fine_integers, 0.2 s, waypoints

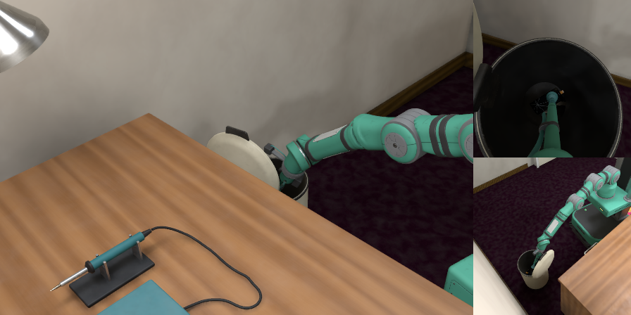R 900 152 252, 48 9 -87, 57 -79 23, 40. Camera -302 890 1435, 72 -38 -58, -50 -86 -6
90008,15185,25214,28024,9811,7589,4000

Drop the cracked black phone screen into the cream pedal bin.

90018,15184,25238,28006,9814,7619,4000
